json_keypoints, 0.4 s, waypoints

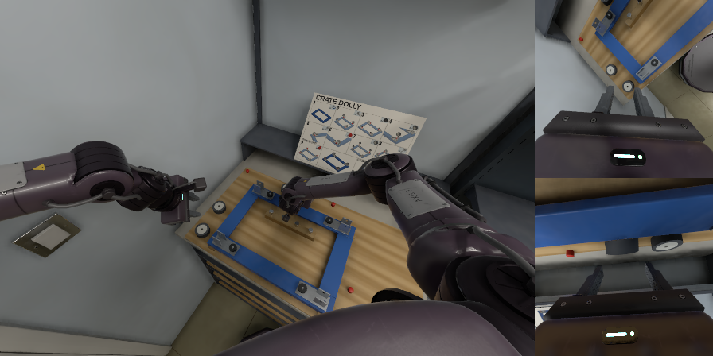R 596 -371 85, 53 -61 -59, 76 65 1, 76. L 506 57 317, 34 -28 -90, -91 15 -39, 36. Base. Camera 132 -28 791, 63 -23 -74, -34 -94 0
{"right": {"points": [533.1, -298.4, 156.5, 559.7, -402.6, 84.8, 632.8, -340.1, 85.5]}, "left": {"points": [465.1, 90.1, 424.3, 481.1, 61.1, 305.6, 531.8, 53.0, 327.6]}, "base": [0.0, 0.0, 0.000]}

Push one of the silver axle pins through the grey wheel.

{"right": {"points": [534.5, -300.3, 113.0, 560.5, -403.3, 39.3, 633.2, -340.1, 39.6]}, "left": {"points": [465.2, 90.5, 424.1, 481.0, 61.8, 305.4, 531.8, 53.5, 327.3]}}
